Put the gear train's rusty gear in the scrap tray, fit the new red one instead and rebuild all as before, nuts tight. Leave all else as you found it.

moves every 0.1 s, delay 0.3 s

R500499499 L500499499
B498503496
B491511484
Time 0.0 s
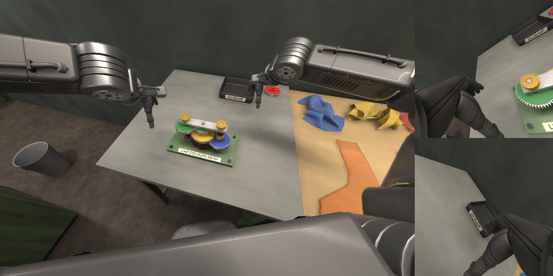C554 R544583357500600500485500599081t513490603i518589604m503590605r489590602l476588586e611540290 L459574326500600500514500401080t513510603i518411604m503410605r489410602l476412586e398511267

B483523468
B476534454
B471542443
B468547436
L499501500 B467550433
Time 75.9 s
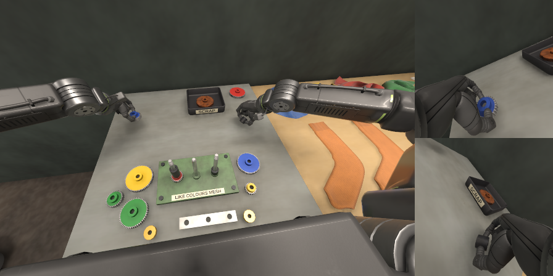C554 R539605346504600503443500582011t515523591i515554592m505538553r491535547l482535543e614546287 L432593342528596509531500405012t516478591i515445592m506462553r491464547l482465543e381534257

R509500484514496481500
R507502485515496481500
R506505486515496481500
R504508490513497484500
R502511494510498487500
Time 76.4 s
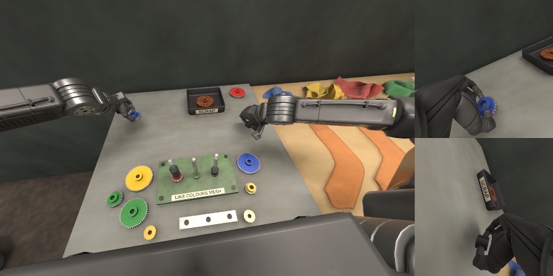C554 R544605341531592524438500579011t515523591i515554592m505538553r491535547l482535543e614547287 L432593342528596509531500405012t516478591i515445592m506462553r491464547l482465543e381534257

R501512497e491502511
R501511498503499496500e494503507
R500507499
R500504499t500509496i502490495
Rt500503499i501496499
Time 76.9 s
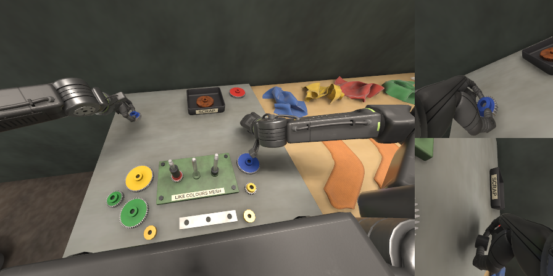C554 R546609338546579539435500576011t515523591i515554592m505538553r491535547l482535543e611549291 L432593342528596509531500405012t516478591i515445592m506462553r491464547l482465543e381534257

Rt500499500i500501500
Rt500498500
Rt500498500i500502500
Rt500497500i500502500
Rt499494500i499507499m500500501r500500501l500499501
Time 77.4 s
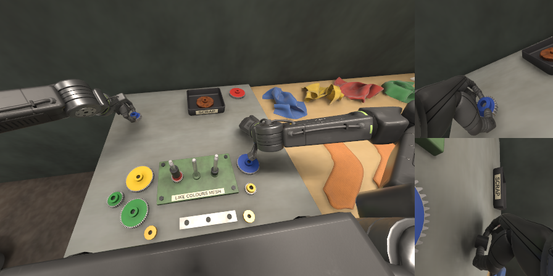C554 R546611338547579540435500576012t515522591i515555593m505538553r491535547l482535543e611550291 L432594342528596509531500405012t516478591i515445592m506462553r491464547l482465543e381534258

Rt497490500i498511499m500499505r500498503l500500502
Rt498493499m500498506r500499505l500498504
Rt499497499m500499506r500499503l500499502
Ri500501500m500500505r500500502l501499504
Rr500500502l501499503
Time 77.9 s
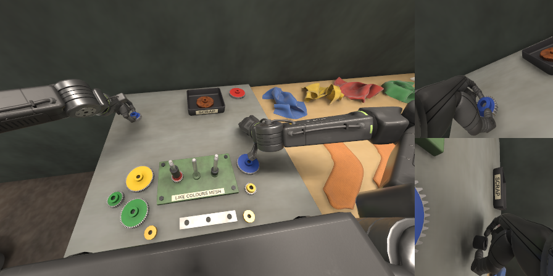C554 R546611338547579540435500576027t513512591i513565592m505537557r491534550l482534545e611550291 L432594342528596509531500405012t516478591i515445592m506462553r491464547l482465543e381534258

Rl501499503
Rm500500501r500500502
Rr500500502l500500501
hold
R501497499
R501488499r500500501
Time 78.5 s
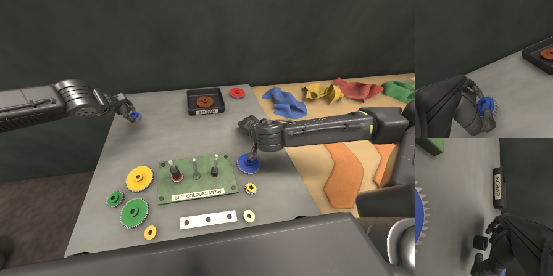C554 R546611338547579540435500576027t513512590i513566592m505536562r491534555l482533550e611550291 L432594342528596509531500405012t516478591i515445592m506462553r491464547l482465543e381534258

R501476499500501501500t500502500i500497500
R500464501497504504500i500498499
R500458505494507507500t501506499i501494498m500500498r500500499l500500499
R499458514492511511500t500501500i500499500m500500501r501500500l501500500
R499462524490513514500t501504500i501495500m500500499r500500499l500500499e497480501
R498471537490514516500t500499500i499502501m500500501r500500501l500500501e492483507
